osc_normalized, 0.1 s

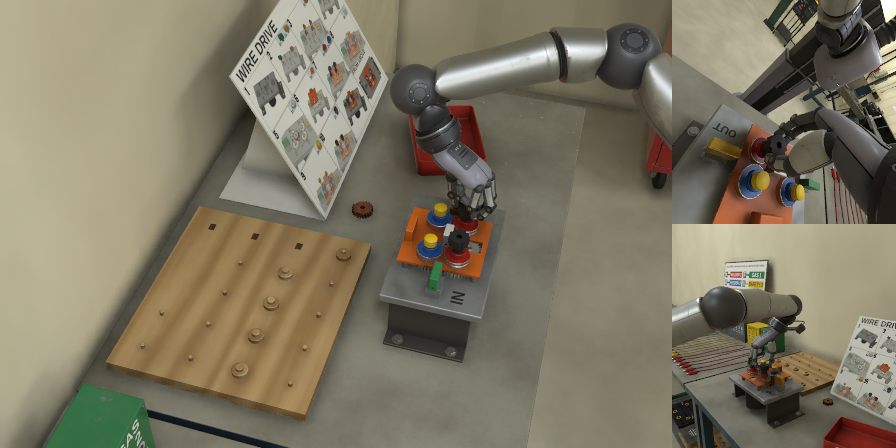R 437 -265 152, 0 0 -100, -87 49 0, 22, tips 13 22 104, 20 57 105, 5 56 105, -8 34 53. Base. Camera 534 732 1075, 7 -71 -70, -99 -10 1

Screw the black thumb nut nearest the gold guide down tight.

[-0.004, -0.003, 0.001, -0.001, 0.001, -0.251, 0.84, 0.000, 0.000, 0.000, 0.000, 0.000, 0.000, 0.000, 0.000, 0.000, 0.000, 0.000, 0.000, 0.000, 0.000, 0.000]
